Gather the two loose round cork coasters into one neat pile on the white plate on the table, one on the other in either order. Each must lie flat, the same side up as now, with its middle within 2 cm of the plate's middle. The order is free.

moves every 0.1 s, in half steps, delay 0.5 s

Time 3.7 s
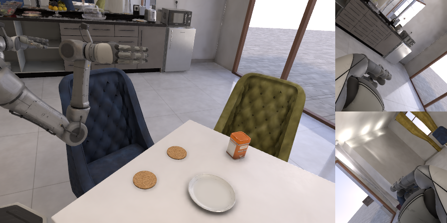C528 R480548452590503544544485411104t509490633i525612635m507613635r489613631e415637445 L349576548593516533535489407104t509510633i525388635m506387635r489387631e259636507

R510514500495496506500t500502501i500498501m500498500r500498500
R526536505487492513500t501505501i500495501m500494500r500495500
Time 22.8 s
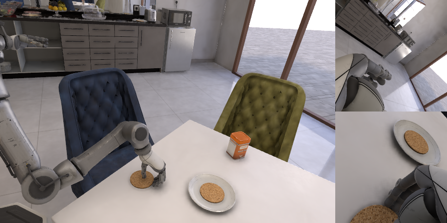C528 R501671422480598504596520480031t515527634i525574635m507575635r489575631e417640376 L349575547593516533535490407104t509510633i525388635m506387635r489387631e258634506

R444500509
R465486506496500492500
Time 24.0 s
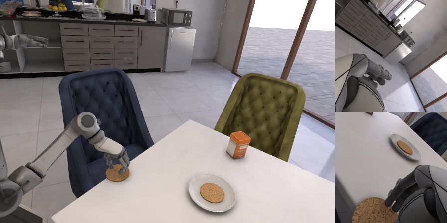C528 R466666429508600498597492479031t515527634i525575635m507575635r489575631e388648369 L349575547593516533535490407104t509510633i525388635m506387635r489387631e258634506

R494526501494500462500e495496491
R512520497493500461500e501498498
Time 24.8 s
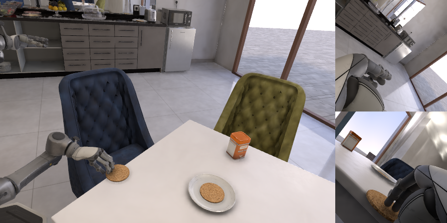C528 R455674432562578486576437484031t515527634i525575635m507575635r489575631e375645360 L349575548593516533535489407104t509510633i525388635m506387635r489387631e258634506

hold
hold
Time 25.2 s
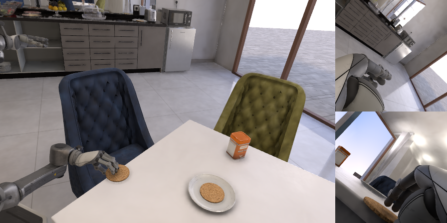C528 R460674431576563484562422487031t515527634i525575635m507575635r489575631e379645361 L349575548593516533535490407104t509510633i525388635m506387635r489387631e258634506

hold
hold
hold
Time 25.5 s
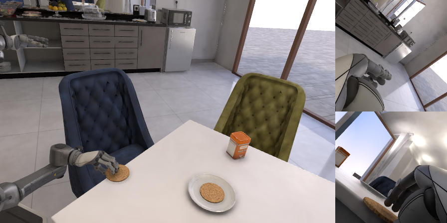C528 R460674431576563484562423487031t515527634i525575635m507575635r489575631e379645361 L349575548593516533535490407104t509510633i525388635m506387635r489387631e258634506

R500498500t501504500i500497500m500497500r500497500
R502496501t501505500i500495500m500495500r500496500
R502496501t501505500i500495500m500495500r500496500
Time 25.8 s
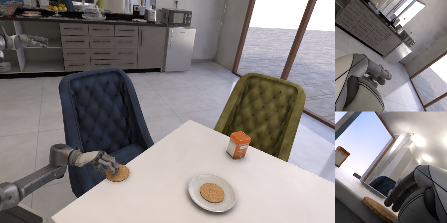C528 R460674431576563484562423487031t515527634i525575635m507575635r489575631e379645361 L349575548593516533535490407104t509510633i525388635m506387635r489387631e258634506

R502496501t501504500i500495500m500495500r500496500
R500496500t501504500i500495500m500495500r500496500
R500494500t501504500i500495500m500495500r500496500
Rt501504500i500495500m500495500r500496500
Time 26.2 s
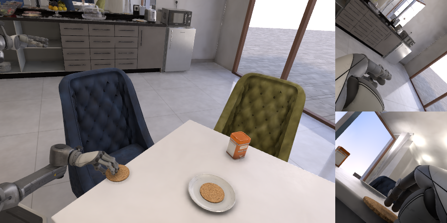C528 R460674431576563484562423487030t515528634i525574635m507574635r489574631e379645360 L349575548593516533535490407104t509510633i525388635m506387635r489387631e258634506

R498496499t500499500i500497500m500499500r500496500
R498494499t500506498i500497499m500498499r500494500
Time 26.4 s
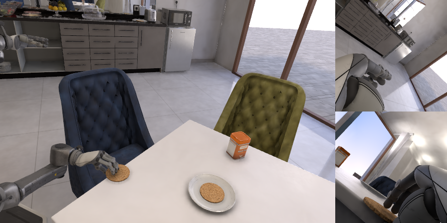C528 R460674431576563484562423487022t515531634i525570635m507570635r489571631e379645361 L349575548593516533535490407104t509510633i525388635m506387635r489387631e258634506

R500488500t501513496i499494498m499496498
R504478498t502518494i499492496m499495497
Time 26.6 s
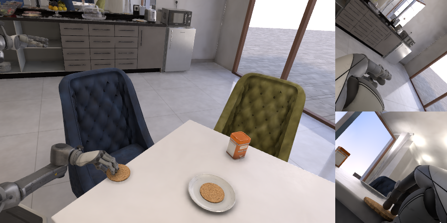C528 R461674431576563484562423487017t516534634i525567635m507567635r489569631e379645361 L349575548593516533535490407104t509510633i525388635m506387635r489387631e258634506

R508468496t501513496i498492497r500498499
R518452494t500510497i498491497m500495498r500496499
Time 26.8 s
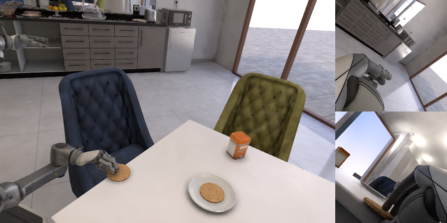C528 R461673431576563484562423487014t516535635i525565636m507565636r489566631e379645361 L349575548593516533535490407104t509510633i525388635m506387635r489387631e258634506

R529438492t499509497
R540434491t499509497
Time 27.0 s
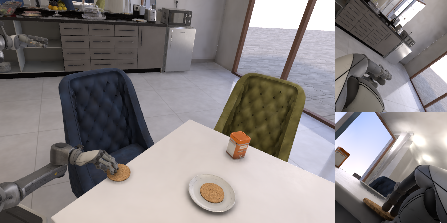C528 R461673431576563484562422487013t516535634i525564636m507565636r489563631e379645361 L349575548593516533535489407104t509510633i525388635m506387635r489387631e258634506

R544442489t499509497i500492497m500498500r500498499
R530462491t499509497r500498499e528496497
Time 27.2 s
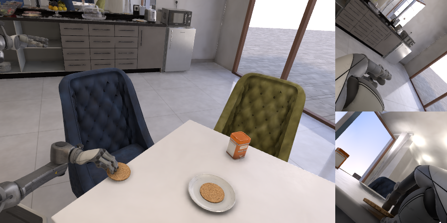C528 R461671431576563484562422487006t517541633i525563635m506563635r489561631e380645361 L349575548593516533535489407104t509510633i525388635m506387635r489387631e258634506

R511484496t499510497e516498500
Rt499510497e506500502
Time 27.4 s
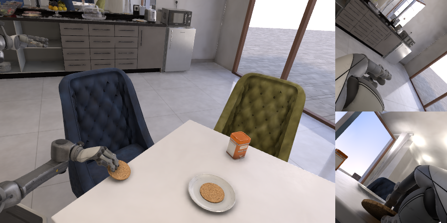C528 R463667431576563484562423487003t517542632i524561634m506561634r489560631e380645360 L349575548593516533535489407104t509510633i525388635m506387635r489387631e258634506

Rt498510496m500497499
R501496498t498510496i498492497
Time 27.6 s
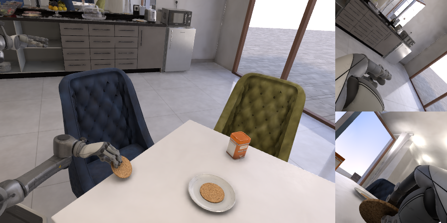C528 R467660430576564484562423487002t517542632i524561635m506560634r489559631e383644359 L349575548593516533535490407104t509510633i525388635m506387635r489387631e258634506

R523490493t498510496
R550484488t498510497
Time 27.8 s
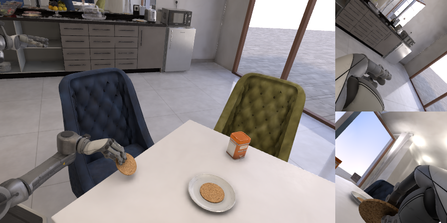C528 R471656429575564484562423487002t517542633i525561635m506560634r489559631e386644358 L349575548593516533535490407104t509510633i525388635m506387635r489387631e258634506

R576480484t498510497r500498499
R593478479t497510496e561484500
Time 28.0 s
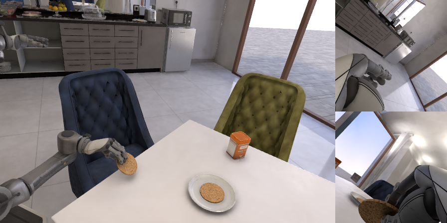C528 R471655429576564484562423487002t517542633i525561635m506560634r489559631e386643358 L349575548593516533535490407104t509510633i525388635m506387635r489387631e258634506

R601478478t497511496e567480499
R604480478500500500500t497510496e566478501
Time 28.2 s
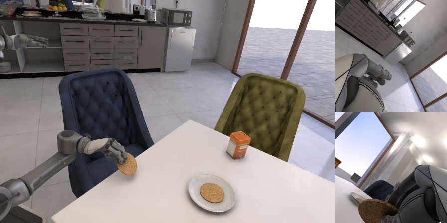C528 R471655429576563484562423487002t517542633i525561634m506560634r489559631e386643358 L349575548593516533535490407104t509510633i525388635m506387635r489387631e258634506

R604484478t497510496e563478504
R604486478t497510496e562476508
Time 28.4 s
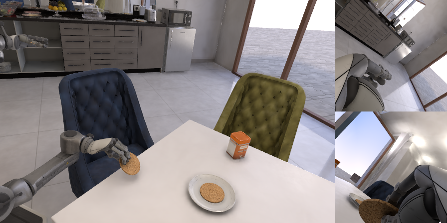C528 R474654428576563484562423487002t517542633i524561634m506560634r489559631e389643358 L349575548593516533535489407104t509510633i525388635m506387635r489387631e258634506

R604490478t496510497e561476510
R607494477t496510497e561474513
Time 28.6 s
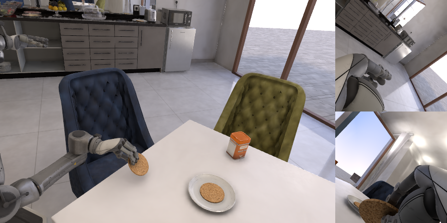C528 R486652426576563484562423487002t517542633i524561635m506560634r488558630e395641358 L349575548593516533535489407104t509510633i525388635m506387635r489387631e258634506

R604498478t496510496e560476517
R605500476t496510496e558474520
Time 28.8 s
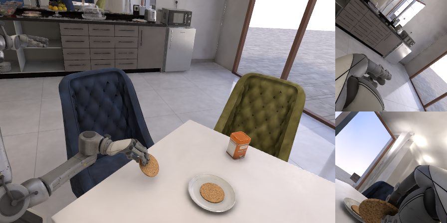C528 R497650424576564484562423487002t517542633i524561635m506560634r488558630e402639358 L349575548593516533535490407104t509510633i525388635m506387635r489387631e258634506

R604504478t496510496e559474526
R604508478502500501500t495510496e559474531
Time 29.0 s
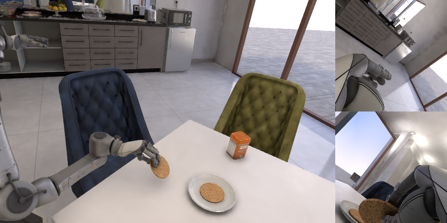C528 R508649422575564484562423487002t517542632i524561635m506560634r488558630e408637358 L349575547593516533535490407104t509510633i525388635m506387635r489387631e258634506

R599516478t495510496e556476536
R590522479t495510496
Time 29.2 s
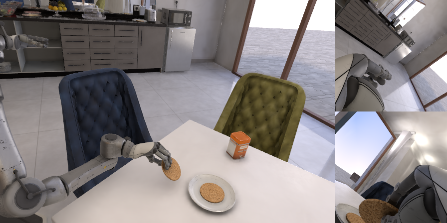C528 R516649420575564484562423487002t517542633i524560634m506560634r488558630e414634359 L349575547593516533535490407104t509510633i525388635m506387635r489387631e258634506

R574528484t495510497
R556530488t494510497
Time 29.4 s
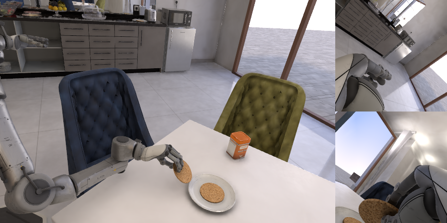C528 R527649418576563484562423487002t517542633i524560634m506560634r488558630e420632361 L349575547593516533535490407104t509510633i525388635m506387635r489387631e258634506

R535530492t494510497
R518526494t494510496
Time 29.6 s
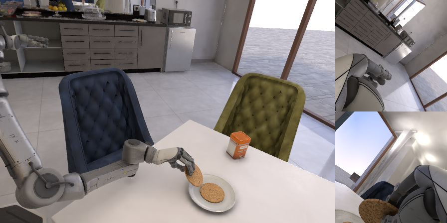C528 R538650416575564484562423487002t517542633i524560634m506560634r488558630e426629364 L349575547593516533535490407104t509510633i525388635m506387635r489387631e258634506

R505514497t494510496
Rt494510496
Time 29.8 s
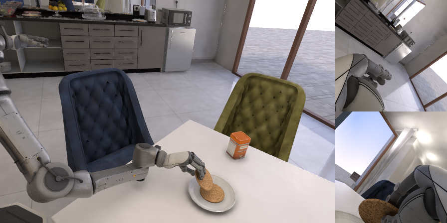C528 R549652414575564484563423487002t517542632i524560634m506560634r488558630e431627368 L349575548593516533535490407104t509510633i525388635m506387635r489387631e258634506

R497498500t494510496
Rt494510496r500498499
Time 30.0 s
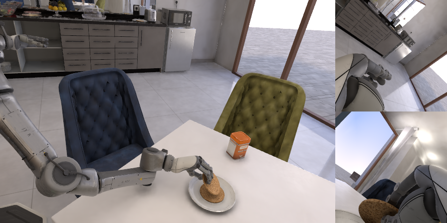C528 R556655412575564484563423487002t517542633i524560634m506560634r488558630e435625372 L349575548593516533535490407104t509510633i525388635m506387635r489387631e258634506

Rt495508497i500494498m500499499
R496504502500500503500t498503499i500498499m500499500r500499500
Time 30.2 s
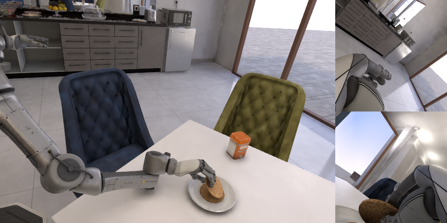C528 R560659411575564484563423487002t517542633i524560634m506560634r488558630e436625375 L349575548593516533535490407104t509510633i525388635m506387635r489387631e258634506

R493510505501500506500t500499500i500501500m500501500r500501500
R493512505501500511500
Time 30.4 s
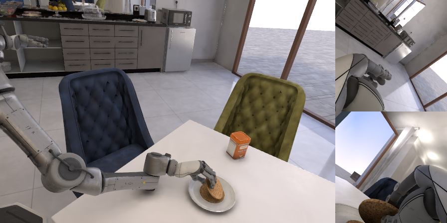C528 R560660411575564484563423487002t517542633i524560634m506560634r488558630e436625375 L349575547593516533535490407104t509510633i525388635m506387635r489387631e258634506

R496512502502500514500i500501500m500501500r500502500
R501510498503500515500t500500499i500501500m500501500r500502500
R500510497505500517500t500498500i500503500m500503500r500503500
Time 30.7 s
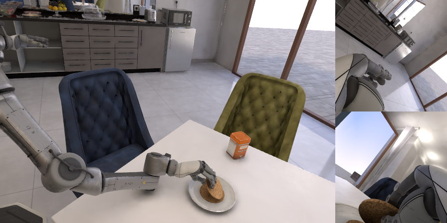C528 R560660411575564484563423487002t517542633i524560634m506560634r488558630e436625375 L349575548593516533535490407104t509510633i525388635m506387635r489387631e258634506

R490502500505500519500t499493500i500508500m500510500r500509501
R478498503505500522500t498487501i500513500m500515500r500511501
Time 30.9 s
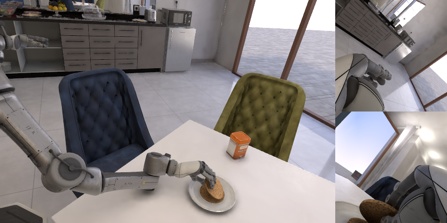C528 R560661412574566484564424487004t517541633i524561635m506560634r488558630e436625376 L349575548593516533535490407104t509510633i525388635m506387635r489387631e258634506

R471496505504500521500t498488501m500511501r500511501
R469494506504500521500t499494501i500504501m500504501
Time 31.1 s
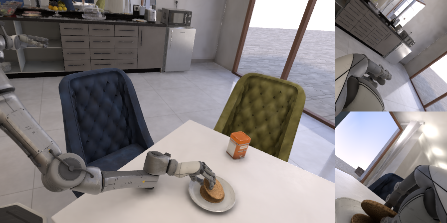C528 R560663412571569485568428486006t517540633i524562635m506561634r488559630e436626376 L349575548593516533535490407104t509510633i525388635m506387635r489387631e258634506

R473488505504500521500m500499501
R478478503504500521500t500501500
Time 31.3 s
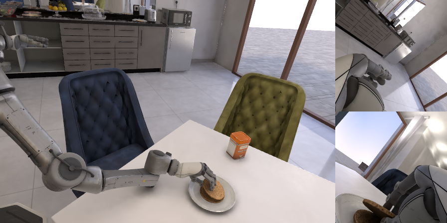C528 R560664412566573486572432485008t517539633i524563635m506562634r488561630e436626377 L349575548593516533535490407104t509510633i525388635m506387635r489387631e258634506

R483462502504500518500m500499500e514478483
R488452503503500515500e518474484
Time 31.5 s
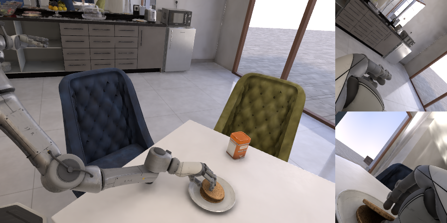C528 R558665413560579487577438484022t516532633i524571635m506571634r488568631e435626375 L349575548593516533535490407104t509510633i525388635m506387635r489387631e258634506

R492464501501500511500
hold
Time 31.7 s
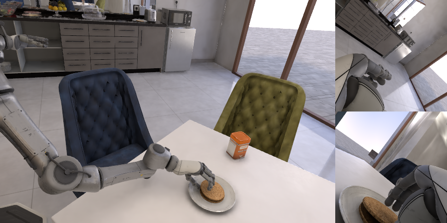C528 R554665413554583489581444483034t515526634i524576635m506576635r488574631e434626374 L349575547593516533535490407104t509510633i525388635m506387635r489387631e258634506

hold
hold
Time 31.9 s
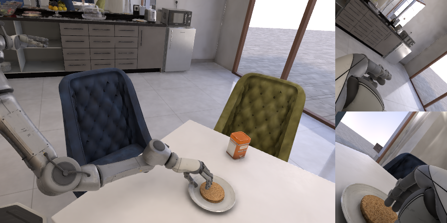C528 R552664414548587490585451482032t515526634i524575636m506575636r488574631e434626372 L349575548593516533535490407104t509510633i525388635m506387635r489387631e258634506

hold
hold
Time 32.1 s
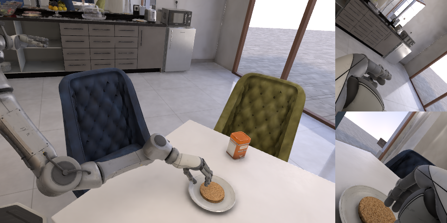C528 R551659414543590491588456482032t515527634i524575636m506575635r488575631e436623369 L349575548593516533535490407104t509510633i525388635m506387635r489387631e258634506

R496494499
hold
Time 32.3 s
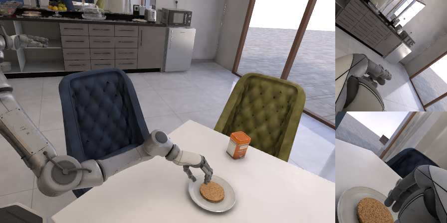C528 R550658414541591491589458482032t515527634i524575636m506574635r488575631e436622369 L349575547593516533535490407104t509510633i525388635m506387635r489387631e258634506

hold
hold
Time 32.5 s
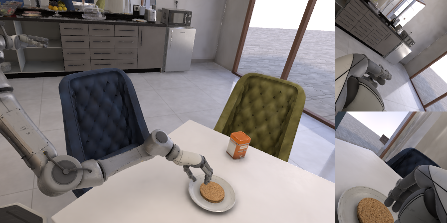C528 R550658414541591491589458482032t515527634i524575636m506574635r488575631e436622369 L349575548593516533535490407104t509510633i525388635m506387635r489387631e258634506

R492474501498500493500t499497500i500504500m500504500r500504500
R482448504498500486500t499493500i500507500m500507500r500508500
R468426505496500479500t498490500i500510500m500510500r500510500
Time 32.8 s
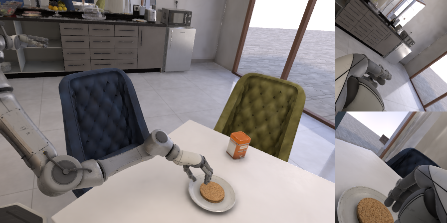C528 R550658414541591491589458482032t515527634i524575636m506574635r488575631e436622369 L349575548593516533535490407104t509510633i525388635m506387635r489387631e258634506

R454416507496502476500t498489500i500510500m500510500r500511500e484502472
R441414510495502473500t498489500i500510500m500511500r500511500e480504471
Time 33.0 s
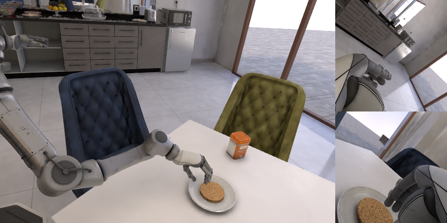C528 R550657414541591491589458482032t515527634i524575636m506574635r488575631e436622369 L349575548593516533535490407104t509510633i525388635m506387635r489387631e258634506

R437422512494500475500t498490500i500510500m500511500r500511500e477506474
R441440510495500478500t498490500i500511500m500511500r500510500e478508480
